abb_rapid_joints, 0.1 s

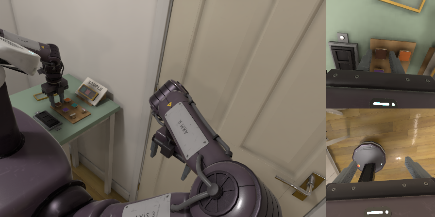R joints -20 139 45 122 -73 45 157, 390 -210 1097, 0 0 -100, 0 -100 0, 110. L joints -34 126 2 95 -50 27 28, 444 490 894, 0 0 -100, 100 4 0, 39. Torso joints 688. Base. Camera -35 -396 1663, 68 40 -61, 60 -78 17
T_ROB_R: MoveAbsJ [-19.8,138.9,44.8,121.7,-73.0,44.8,156.8], vmax, fine, tool0;
T_ROB_R: g_MoveTo 110.0;
T_ROB_L: MoveAbsJ [-33.7,126.1,2.0,94.5,-50.5,26.6,28.4], vmax, fine, tool0;
T_ROB_L: g_MoveTo 38.6;
Set_torso [687.6];
Set_base [0.0,0.0,0.0];

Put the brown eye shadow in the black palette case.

T_ROB_L: MoveAbsJ [-33.9,126.3,2.2,94.4,-50.5,26.7,28.5], vmax, fine, tool0;
T_ROB_L: g_MoveTo 22.6;
